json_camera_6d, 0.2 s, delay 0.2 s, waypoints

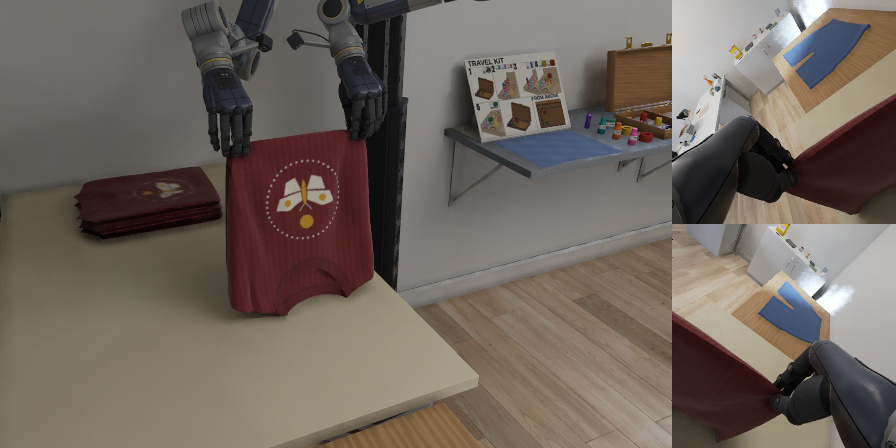R -172 -135 1082, 1 91 41, 42 37 -83, 2, tips 16 33 125, 21 50 126, 4 50 125, -13 47 122, -28 49 109. L 39 -177 1167, 2 91 42, -42 -37 83, 3, tips 15 -32 125, 21 -50 125, 2 -49 126, -13 -47 122, -28 -49 109. Base. Camera 1505, 0 -89 -45
{"right": {"position": [-0.172, -0.135, 1.082], "rotation": [0.906, -0.185, 0.381, 0.423, 0.371, -0.827], "gripper": 0.002, "thumb": [0.016, 0.033, 0.125], "index": [0.021, 0.050, 0.126], "middle": [0.004, 0.050, 0.125], "ring": [-0.013, 0.047, 0.122], "little": [-0.028, 0.049, 0.109]}, "left": {"position": [0.039, -0.177, 1.167], "rotation": [-0.907, 0.189, -0.377, -0.421, -0.371, 0.827], "gripper": 0.003, "thumb": [0.015, -0.032, 0.125], "index": [0.021, -0.050, 0.125], "middle": [0.002, -0.049, 0.126], "ring": [-0.013, -0.047, 0.122], "little": [-0.028, -0.049, 0.109]}, "base": [0.000, 0.000, 0.000]}

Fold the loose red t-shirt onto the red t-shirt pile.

{"right": {"position": [-0.172, -0.158, 1.070], "rotation": [0.906, -0.186, 0.379, 0.423, 0.373, -0.826], "gripper": 0.000, "thumb": [0.019, 0.067, 0.109], "index": [0.019, 0.031, 0.116], "middle": [0.005, 0.041, 0.121], "ring": [-0.013, 0.047, 0.122], "little": [-0.028, 0.049, 0.109]}, "left": {"position": [0.039, -0.199, 1.155], "rotation": [-0.907, 0.189, -0.377, -0.422, -0.371, 0.827], "gripper": 0.000, "thumb": [0.019, -0.066, 0.110], "index": [0.019, -0.031, 0.116], "middle": [0.004, -0.040, 0.120], "ring": [-0.013, -0.048, 0.122], "little": [-0.028, -0.049, 0.109]}, "base": [0.000, 0.000, 0.000]}
